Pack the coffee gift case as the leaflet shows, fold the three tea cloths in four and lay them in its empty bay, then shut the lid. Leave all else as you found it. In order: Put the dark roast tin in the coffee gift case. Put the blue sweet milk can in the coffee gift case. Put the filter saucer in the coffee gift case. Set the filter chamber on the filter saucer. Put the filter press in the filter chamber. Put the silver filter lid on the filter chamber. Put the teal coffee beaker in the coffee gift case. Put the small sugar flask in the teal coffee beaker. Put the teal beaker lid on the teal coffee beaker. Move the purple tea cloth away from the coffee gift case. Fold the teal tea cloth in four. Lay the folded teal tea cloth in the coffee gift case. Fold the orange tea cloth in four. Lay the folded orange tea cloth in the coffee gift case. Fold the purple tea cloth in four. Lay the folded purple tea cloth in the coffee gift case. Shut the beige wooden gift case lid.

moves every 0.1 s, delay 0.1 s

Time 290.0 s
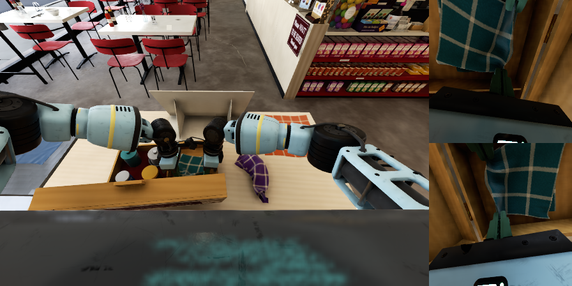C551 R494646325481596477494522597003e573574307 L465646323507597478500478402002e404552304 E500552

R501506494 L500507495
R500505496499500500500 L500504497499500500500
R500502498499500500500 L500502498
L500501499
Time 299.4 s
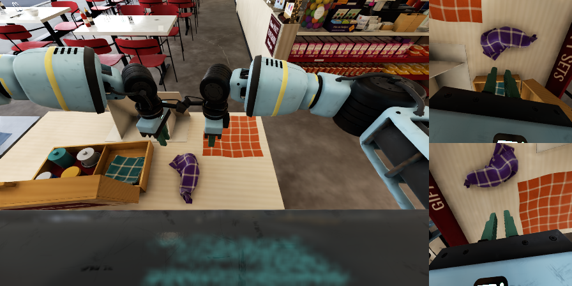C551 R500605336493600500500500600017e577547312 L460605336504600499482500402017e395528298 E500552

hold
hold
hold
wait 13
R502501501 L501501501500501500500
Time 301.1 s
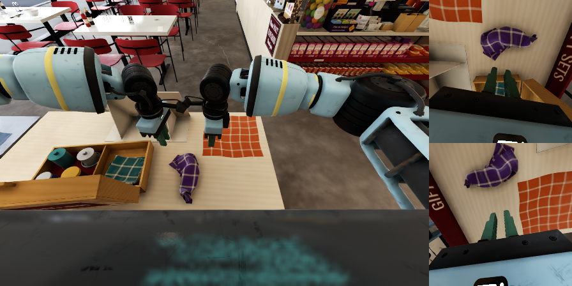C551 R500605336493600500500500600017e577547312 L460605336504600499482500402017e395528298 E500552

R505503502 L503503502500503500500
R507505503 L505504502500505500500
R509505504500500499500 L507505503500506500500
R512506505 L508507505500508501500
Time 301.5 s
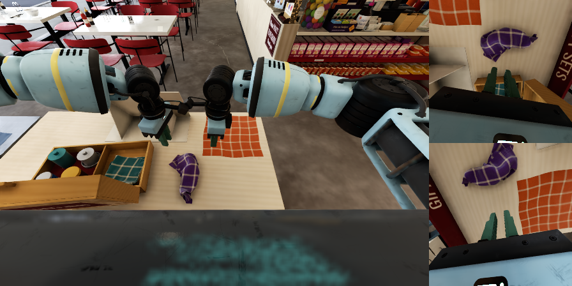C551 R503607337493600500500500600017e579547312 L462607337504600499476500403017e397529299 E500552

R514508507 L509509506501509501500
R517510508500500499500 L512510506501511500500
R519512508 L513511507500512500500
R522513509500500499500 L515512508500514501500
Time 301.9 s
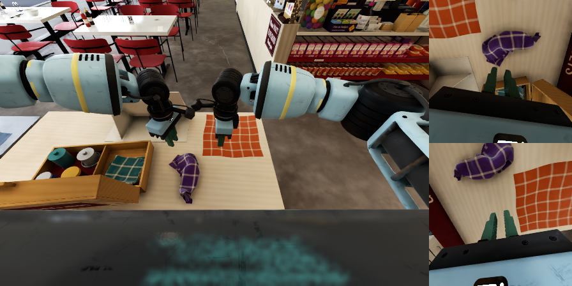C551 R510611340495600500500500600017e584550311 L467611340503600499461500408017e403532303 E500552

R524513511500500499500 L516514509501516501500
R526514512500500498500 L517515509501517501500
R526516511 L518516509501517501500
R526516512500500499500e513503496 L518515510501517500500
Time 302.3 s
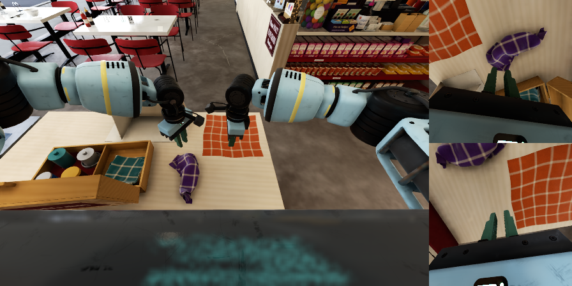C551 R521618345497600500500500600017e590553309 L475618344501600499439500421017e412536307 E500552

R527515512500500499500 L518515510500517500500
R527515512500500498500 L518516510501517501500
R527516512 L518516510501517501500
R525517512501500499500 L517516510501517501500
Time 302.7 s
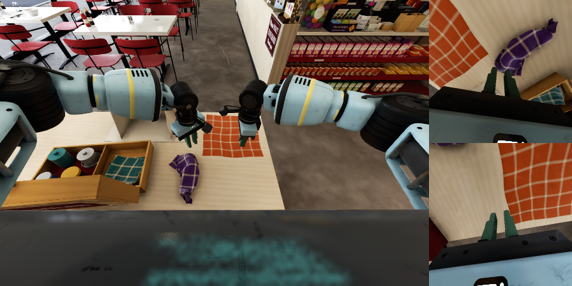C551 R533625350499600499499501600017e595554307 L482625348500600499420500440017e421542310 E500552

R525518511501500499500 L516517511501518501500
R523520511 L513521512500518500500
R521522511 L511523513500518500500
R521523511 L510523513500518500500
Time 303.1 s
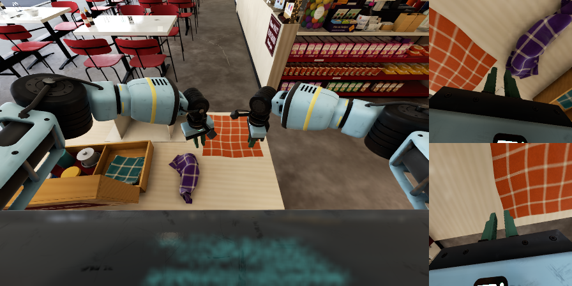C551 R543633355500600500499500600017e598559305 L488633353500600499407500463017e430550312 E500552

R521523511 L510523513501517500500
R519523511e499507498 L509523512501517500500
R518522510 L509522511500516500500
R515520508 L508519510500514500500
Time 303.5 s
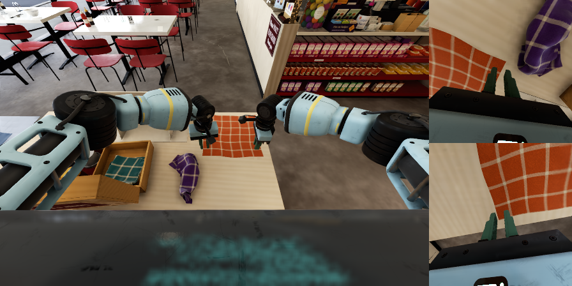C551 R552643360500600500499500600017e598563304 L493643359500600500401500488017e440558311 E500552

R512520506 L506519508500512500500
R507518504 L503518505501507500500
R504516502 L502516502
R501515500 L500514501
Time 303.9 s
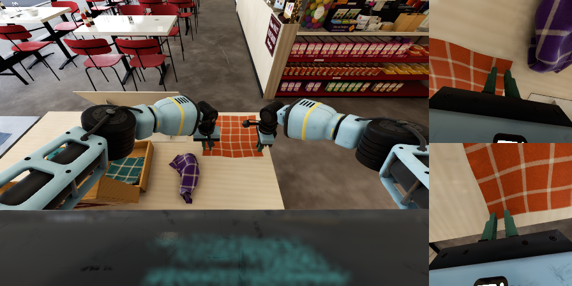C551 R556652362500600500499500600017e597567303 L494651361500600500400500499017e447564310 E500552

R500512501 L500512501500500500500
R500510500 L500509501
R500506500 L500507500
R500503500
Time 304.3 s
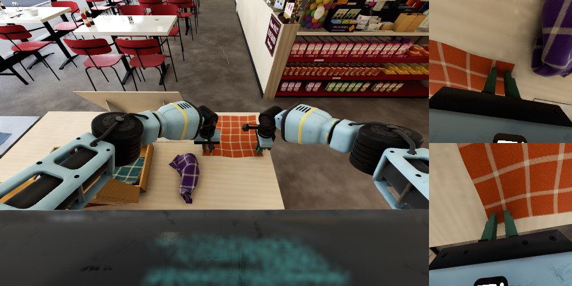C551 R556656362500600500499500600017e595570303 L494655361500600500400500499017e449568308 E500552

hold
hold
R500502497 L500501497
R500502495 L500501495
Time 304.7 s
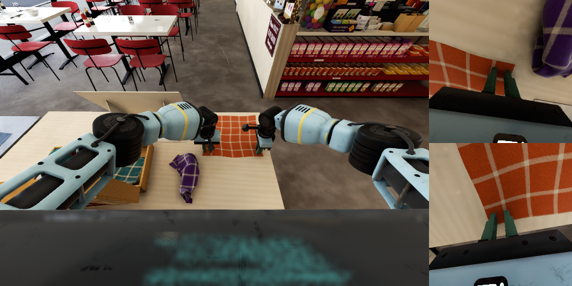C551 R556656362500600500499500600017e595570303 L494655361500600500400500499017e449567309 E500552

R501502492 L501501492
R501502488 L501501490
R501502485 L500501486
R501502483 L500502483
